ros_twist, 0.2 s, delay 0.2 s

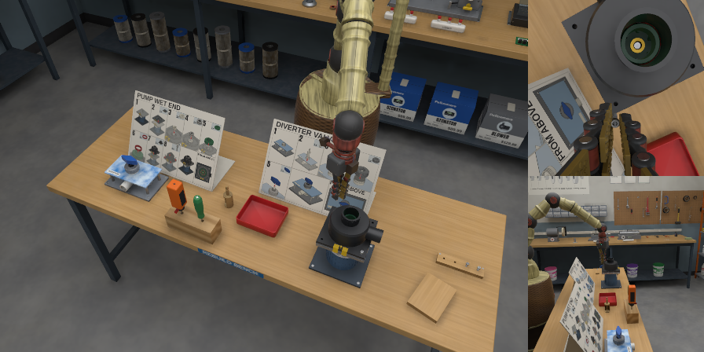R 621 -62 242, 0 0 -100, 68 -74 0, 7. Base. Camera 1516 -243 1259, -69 -4 -72, -4 100 -2

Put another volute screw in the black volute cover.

twist: {linear: {x: -0.001, y: 0.000, z: -0.034}, angular: {x: 0.00, y: 0.00, z: 0.00}}
gripper: {position: 0.000}
cmd_vel: {linear: {x: 0.000, y: 0.000}, angular: {z: 0.00}}
